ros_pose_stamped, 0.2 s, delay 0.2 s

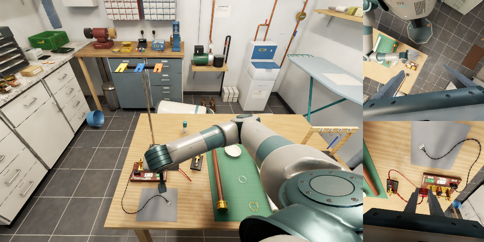R 523 -229 112, 41 -24 -88, 57 82 4, 29. L 443 15 712, 0 0 -100, 0 100 0, 128. Camera 125 -49 750, 63 -43 -65, -57 -82 0
right_pose: {position: {x: 0.5227, y: -0.2288, z: 0.1122}, orientation: {x: 0.292, y: 0.925, z: -0.055, w: 0.238}}
right_gripper: {position: 0.0288}
left_pose: {position: {x: 0.4428, y: 0.0150, z: 0.7123}, orientation: {x: 0.000, y: -1.000, z: 0.000, w: 0.001}}
left_gripper: {position: 0.1280}

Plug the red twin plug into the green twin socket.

right_pose: {position: {x: 0.5243, y: -0.2339, z: 0.1104}, orientation: {x: 0.291, y: 0.922, z: -0.077, w: 0.243}}
right_gripper: {position: 0.0001}
left_pose: {position: {x: 0.4428, y: 0.0150, z: 0.7121}, orientation: {x: 0.000, y: -1.000, z: 0.000, w: 0.001}}
